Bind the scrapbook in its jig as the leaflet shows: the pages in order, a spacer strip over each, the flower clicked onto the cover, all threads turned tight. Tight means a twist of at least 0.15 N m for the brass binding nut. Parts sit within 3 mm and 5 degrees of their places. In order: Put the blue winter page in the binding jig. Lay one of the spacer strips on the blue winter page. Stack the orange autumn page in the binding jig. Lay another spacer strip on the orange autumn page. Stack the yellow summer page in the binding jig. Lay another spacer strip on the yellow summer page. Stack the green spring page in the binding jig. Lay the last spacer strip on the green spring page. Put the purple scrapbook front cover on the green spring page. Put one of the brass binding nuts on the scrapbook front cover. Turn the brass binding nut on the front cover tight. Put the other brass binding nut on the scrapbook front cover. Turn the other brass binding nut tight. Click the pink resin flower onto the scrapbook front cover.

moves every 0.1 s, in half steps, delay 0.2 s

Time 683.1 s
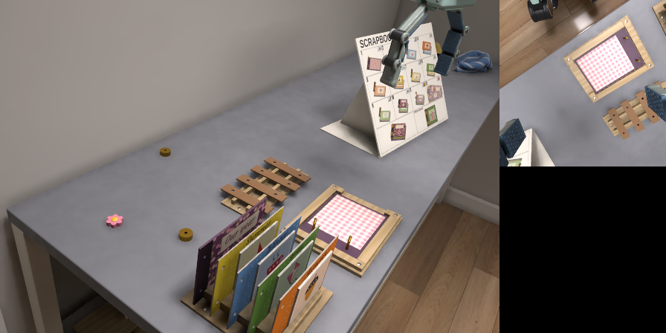C532 R575559425501600500420500440138e626468356

hold
B501500505
B503501519
B506502537
B508503551
B509504560
B509504563
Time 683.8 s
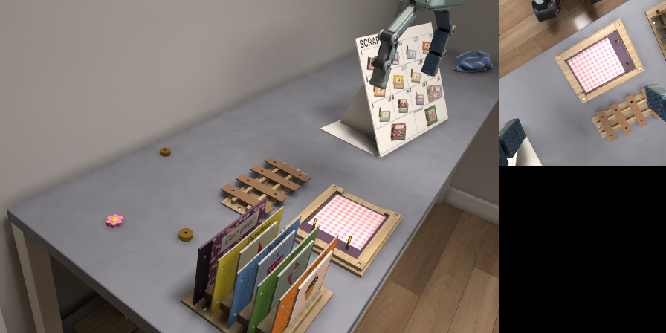C532 R567559421500600500425500434138e624468356

B509503559
B508502550
B505502535
B502501517
hold
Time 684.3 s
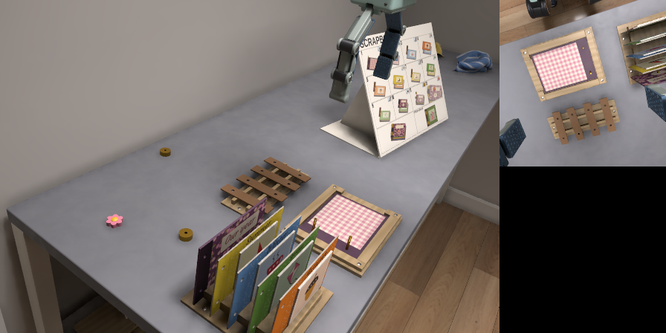C532 R547559406501600500440501420138e616468355

hold
hold
hold
R481520472500472500481
R464540444502442501461
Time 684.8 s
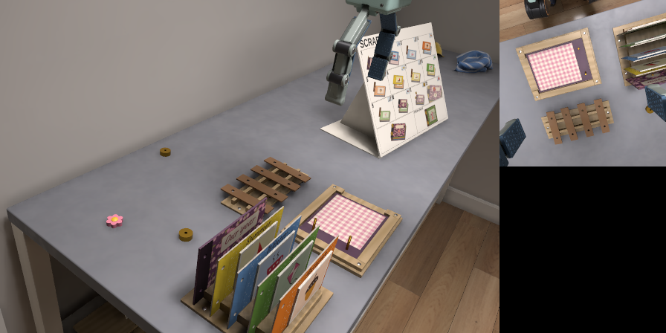C532 R546559404501600500442500419138e615468354

R454548433502432501500
R457548432502432501460
R456546434502432501463
R455546431501430502460
R456548434501432502473
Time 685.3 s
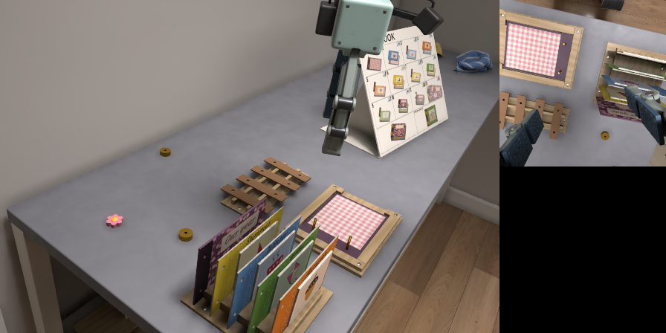C532 R535570389500600502493502400095e611469355

R456548434502432501467
R455546431502430501500
R456546434501432502467
R458546436501434502500
R460542441499440502500
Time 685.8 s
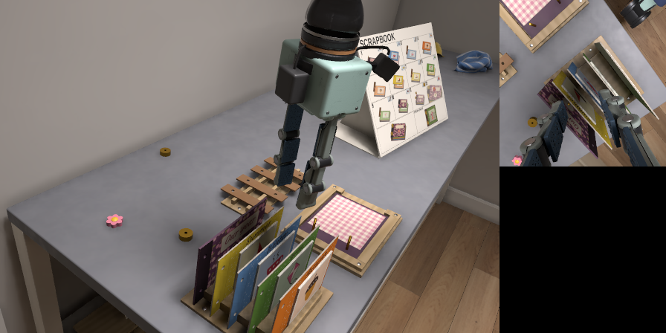C532 R523583371499600503556503418036e602471356

R475524464499464502500
R493506488
hold
hold
R499500502500500500500
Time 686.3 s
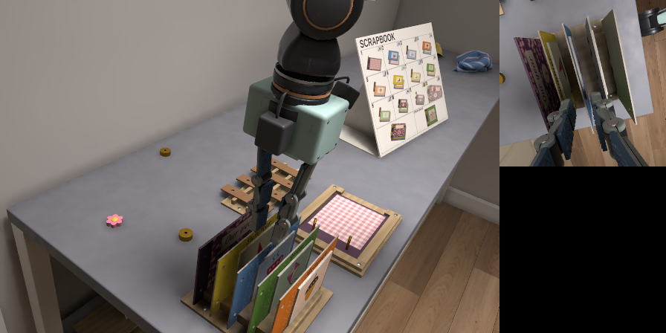C532 R516590360497600503582504442022e593475358

hold
R500504500
R499524502
R499542502
R499548502
R500542500
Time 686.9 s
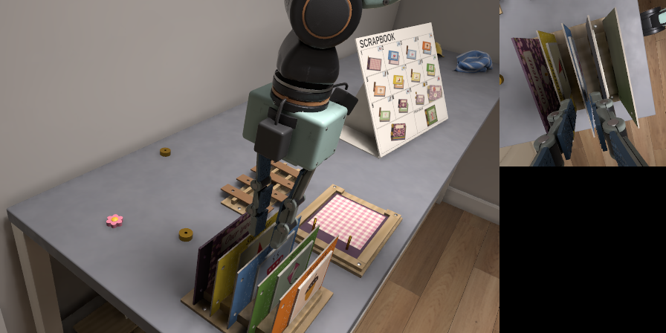C532 R516594361497600503582504442022e592475358

R500524500
R500506500
hold
R500500500500500500478
hold
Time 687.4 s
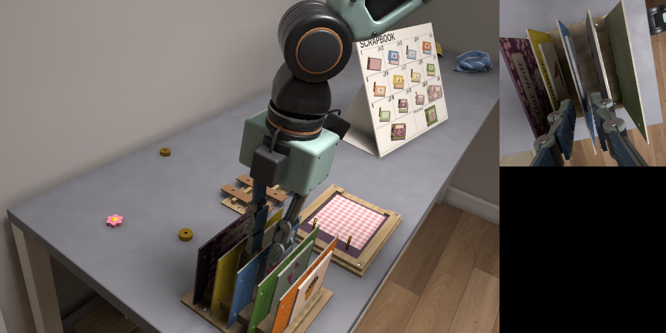C532 R516601361497600503582504442022e588477360

hold
hold
hold
hold
hold
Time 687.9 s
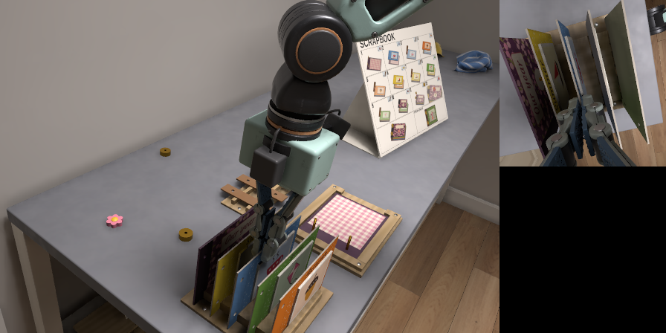C532 R516601361497600503582504442001e588477360

hold
R501464502
R506432508
R525438536
R546462567
R557482585
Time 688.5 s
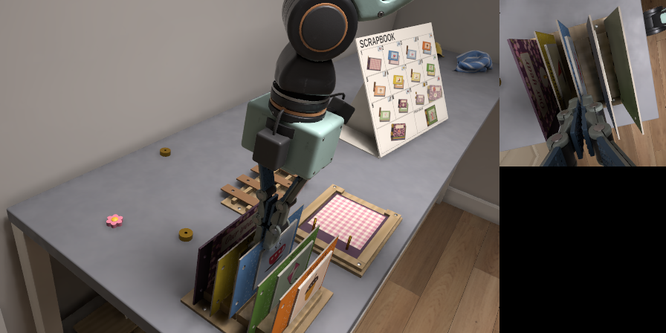C532 R516594362496600503582504442001e592475359

R562494588
R562502588
R560502590499500496500
R555502584495500488500
R549504578489500480500
